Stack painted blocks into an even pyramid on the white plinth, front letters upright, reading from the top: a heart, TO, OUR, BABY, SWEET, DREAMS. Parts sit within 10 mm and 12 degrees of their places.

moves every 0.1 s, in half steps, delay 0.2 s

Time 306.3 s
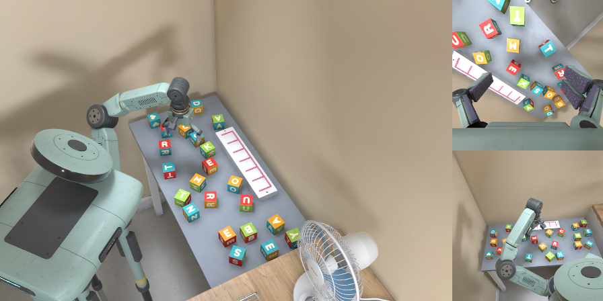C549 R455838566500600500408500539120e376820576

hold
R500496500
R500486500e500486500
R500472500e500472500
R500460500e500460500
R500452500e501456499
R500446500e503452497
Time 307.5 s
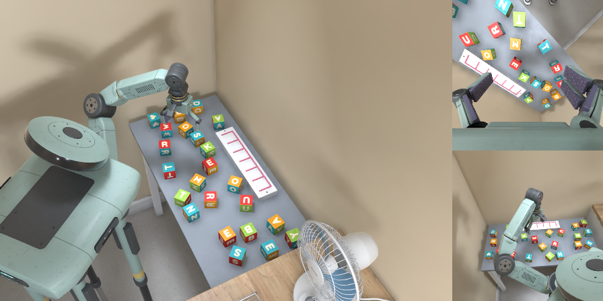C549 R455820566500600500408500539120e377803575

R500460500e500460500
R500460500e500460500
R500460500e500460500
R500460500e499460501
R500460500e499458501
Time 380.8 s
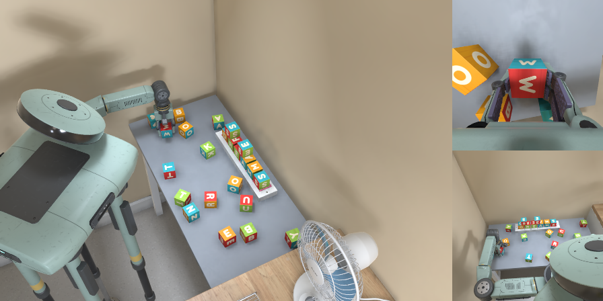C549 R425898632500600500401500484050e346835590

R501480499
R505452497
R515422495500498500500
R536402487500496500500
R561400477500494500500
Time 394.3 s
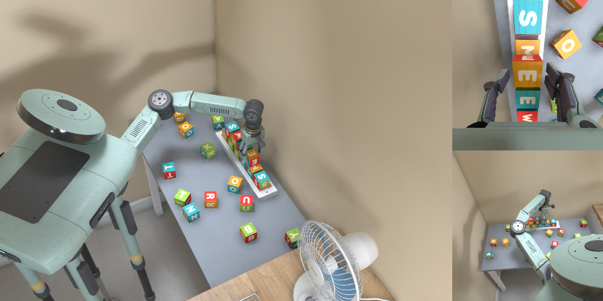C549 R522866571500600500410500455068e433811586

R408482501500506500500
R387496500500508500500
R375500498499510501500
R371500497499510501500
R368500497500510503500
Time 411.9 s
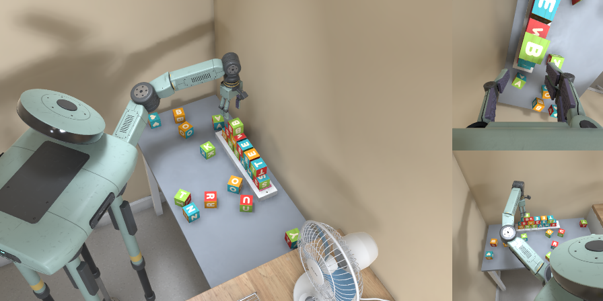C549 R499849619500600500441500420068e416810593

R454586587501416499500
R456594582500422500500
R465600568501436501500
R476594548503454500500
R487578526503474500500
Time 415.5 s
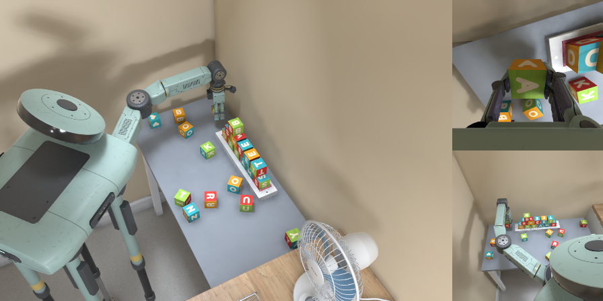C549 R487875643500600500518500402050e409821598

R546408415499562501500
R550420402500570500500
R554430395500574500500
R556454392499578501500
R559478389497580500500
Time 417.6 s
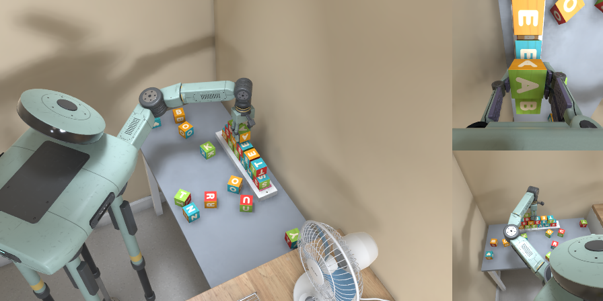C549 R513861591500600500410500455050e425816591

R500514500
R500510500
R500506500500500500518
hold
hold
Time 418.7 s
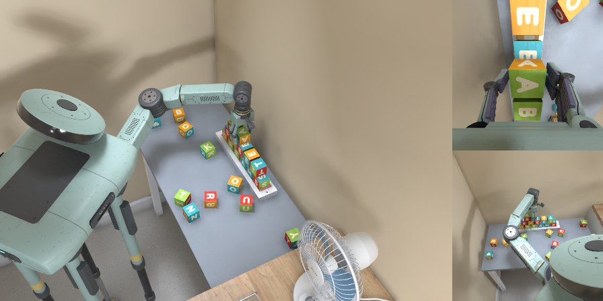C549 R513865591500600500410500455068e424818592

R500454500
R496430502500498500500
R486422509500492500500
R473434521500486500500e486474498
R450458544500474500500
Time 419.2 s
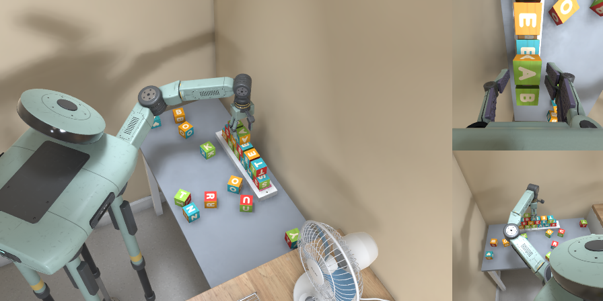C549 R512852592500600500411501454068e424811590

R431482562500462500500
R415496574500454500500
R404500580499450501500
R402500582499448501500
R404500583500448500500
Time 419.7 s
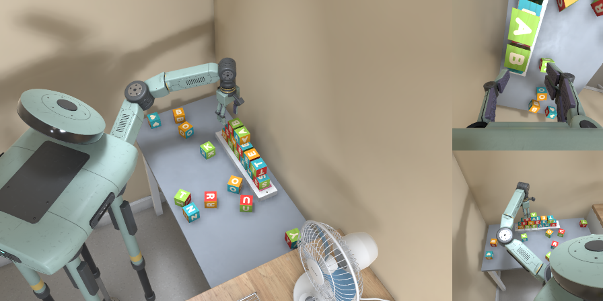C549 R494846608501600500432501426068e407809595

R405500582500450500500
R402502582500448500500
R404512580500450500500
R402528582499448501500
R407550580499450501500
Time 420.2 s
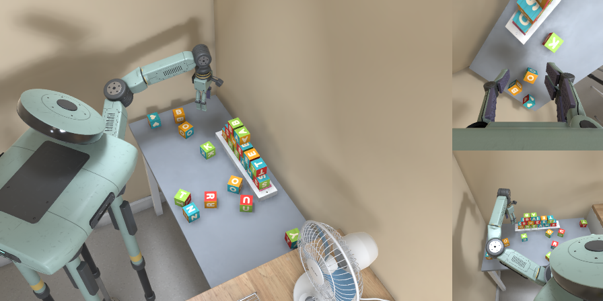C549 R468847630501600500473501404068e387809597

R412570577501454501500
R419582570501458501500
R421592567500458500500
R436596556500466500500
R451596542501474501500
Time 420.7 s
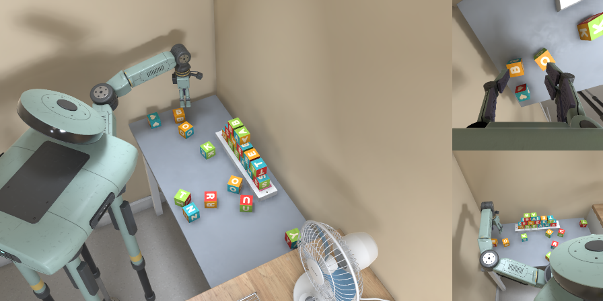C549 R446865649500600500515500401068e373818598

R472582526501484501500
R488558511
R496532502501498499500
R500512500
hold
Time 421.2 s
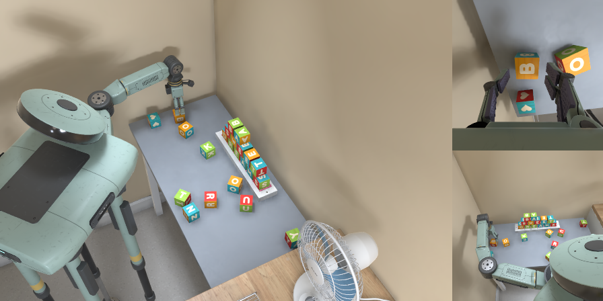C549 R439884656500600500528500404068e369827598

hold
hold
R500510500
R500524500500500503500
R501538501
R501546501
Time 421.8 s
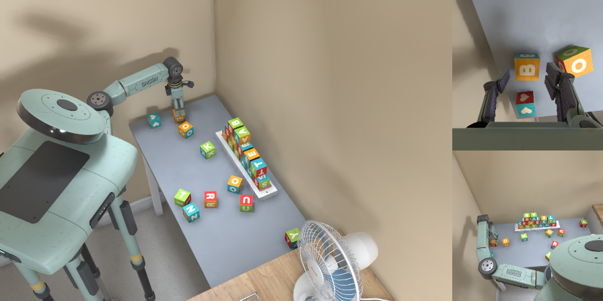C549 R439885656500600500528500404068e369828599

R499546501
R500542500
R500530500
R500516500500500500474
hold
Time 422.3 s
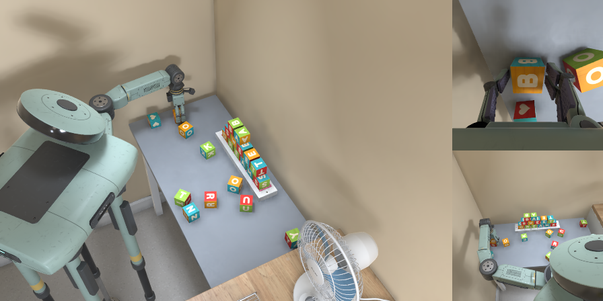C549 R439897656499600500529500404068e369833599

R500502500
hold
hold
hold
hold
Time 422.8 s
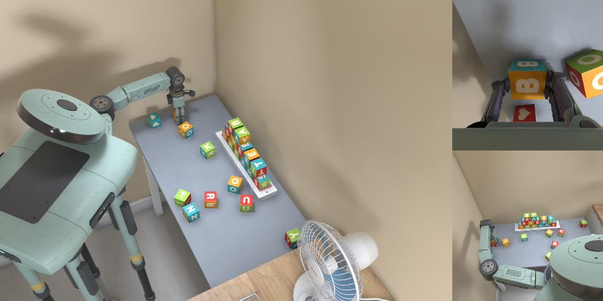C549 R439898656499600500529500404050e369833599

hold
R500498500
R500492500
R501480499500498500500
R509454490500494500500
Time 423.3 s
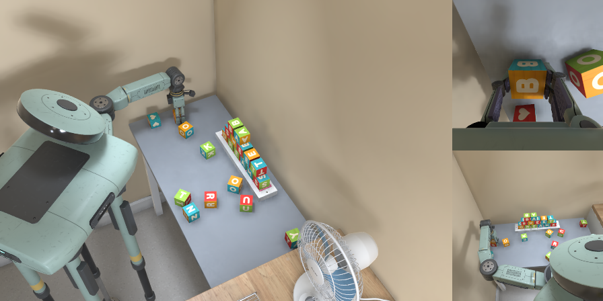C549 R439898656499600500529500404050e369833599

R522428479500488500500
R541412464500476500500
R557408449500466500500e523458499
R569410435500460500500
R575410428500454500500
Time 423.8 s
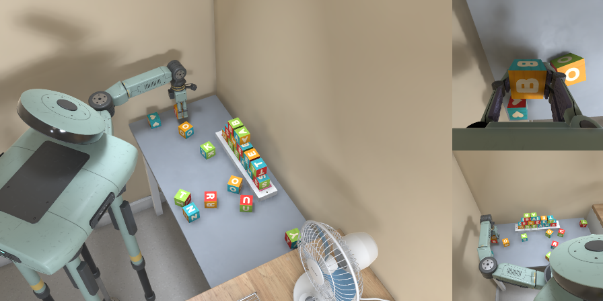C549 R445882650499600500541501409050e372824599

R575414428500454500500
R580412426499452499500
R580414426499452499500
R580422426499452499500
R583438419500448500500
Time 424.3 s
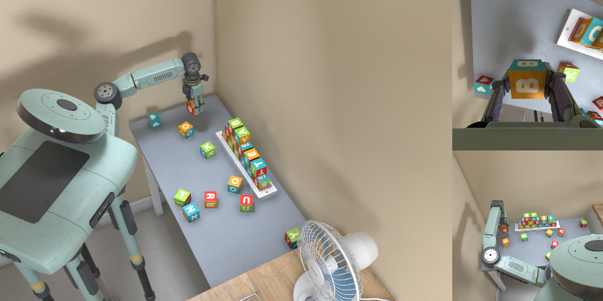C549 R465858631500600501574501433050e384810597

R588458417500446500500
R590480414500446500500
R589496416499446499500
R590500414499444499500
R590500414500444500500
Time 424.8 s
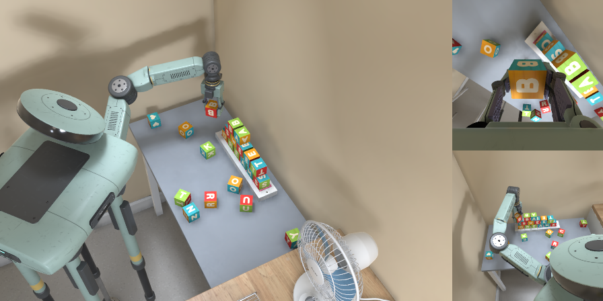C549 R487846609499600500597501475050e402801593

R593498414501444499500e584498476
R589500416501446499500e582514477
R579502423500450497500e577510475
R569502435500456497500e566502471
R550504453501468499500
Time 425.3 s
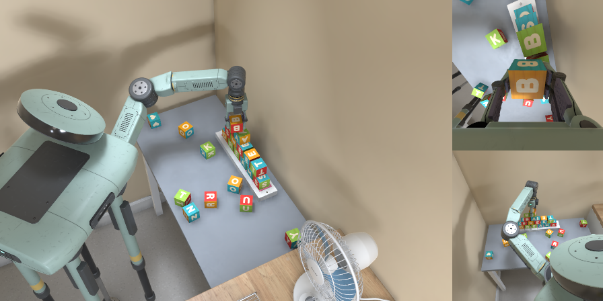C549 R511846587499600500597501525050e424801586

R531512471500482500500
R514534488499492499500
R504556496
R499564501
R500556500500500500500
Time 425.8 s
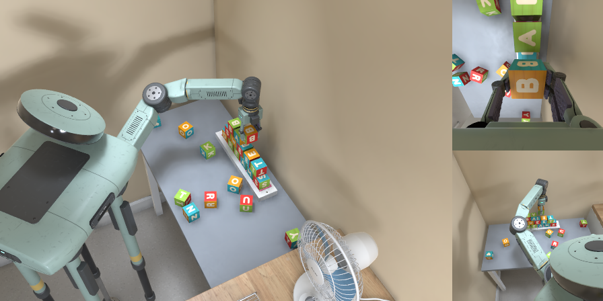C549 R520851578499600500590500544050e431803583

R500532500
R499516499
hold
hold
hold
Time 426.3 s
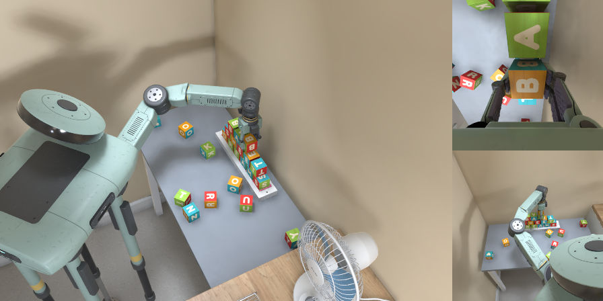C549 R520862578499600500590500544050e431807585

R499504501
R497510503501498499500
R497514503
R499512501
R500510500
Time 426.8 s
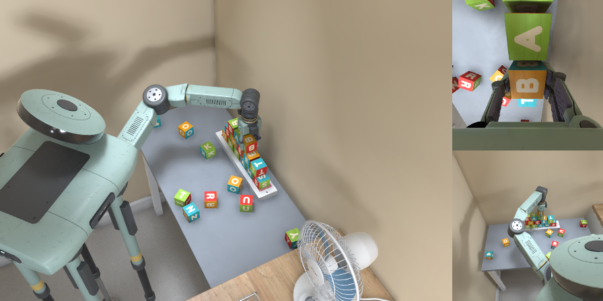C549 R520863578500600501589500545050e430807586

R500506500499500499518
hold
R500500500500500500500
hold
hold
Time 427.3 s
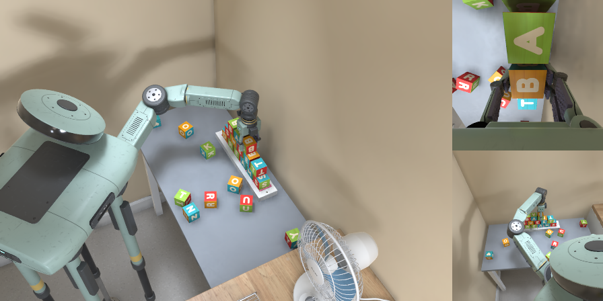C549 R520865578501600500589500545060e429808586

hold
R500498500
R500492500
R501480499
R503456494
R505432488
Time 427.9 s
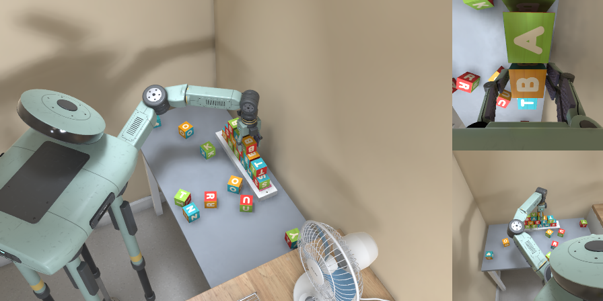C549 R520864578500600500589500545068e430807586

R514424470
R524434446
R538456419500502500500
R546480404500504500500
R551494392
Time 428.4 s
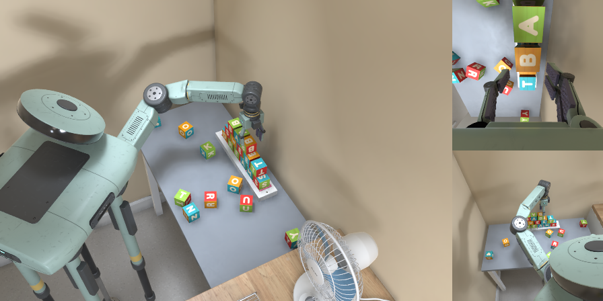C549 R523847570501600500589499545068e436800578

R553500387500502500500
R553500387500502500500
R553500384500504500500
R552500388
R552504388499502499500
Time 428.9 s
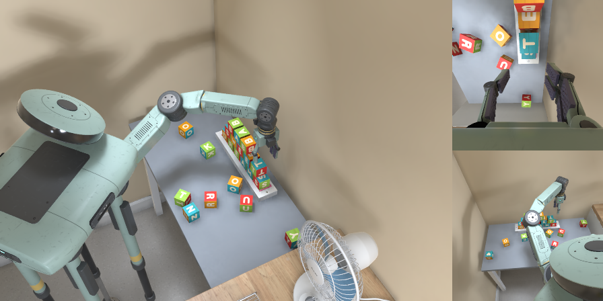C549 R537846541500600500591500542068e453800563

R553516387499504499500
R552532391
R551554392501502499500
R548572398501502499500
R544584406500504497500
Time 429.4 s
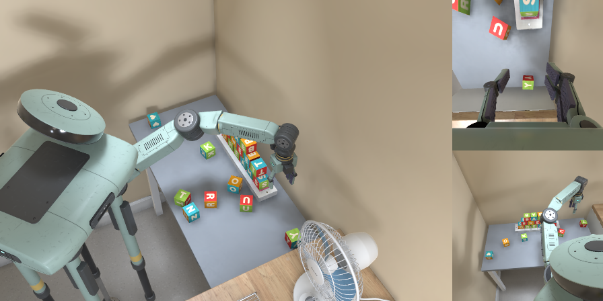C549 R550851511499600500592501540068e469806540

R542590414
R536594430
R527592446
R515578471
R508560488
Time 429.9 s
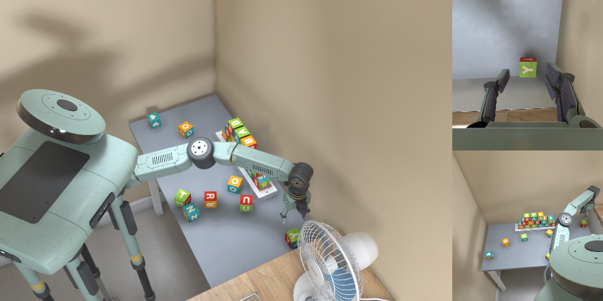C549 R561873488500600500592500538068e477820520

R503532500
R501514501
hold
R501500501500502500500
hold
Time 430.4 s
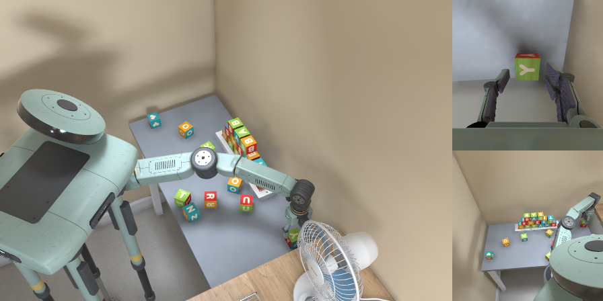C549 R562884486500600500592500538068e478824520

R500500500
R500502500
R500510500
R500522500
R500538500
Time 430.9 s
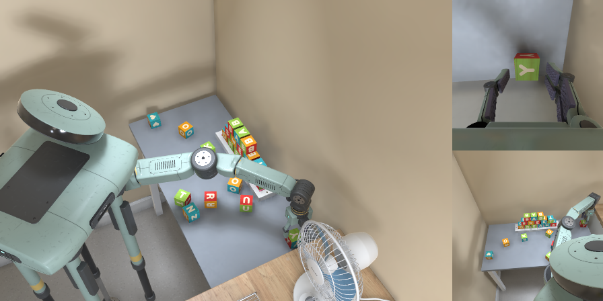C549 R562885486500600500593500538068e478825520

R500546500
R500548500
R500540500
R500530500500502500500
R500516500500502500474
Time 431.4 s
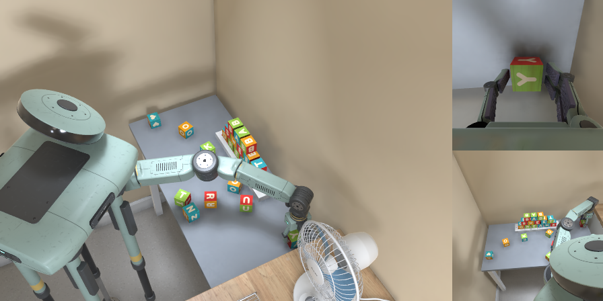C549 R562896486500600500593500538068e479830521

R501506499
hold
R500500500
hold
hold
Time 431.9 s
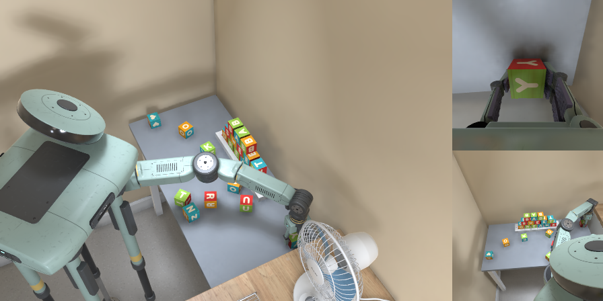C549 R562898486500600500593500537050e479831520

hold
hold
R500498500
R500492500
R499478501
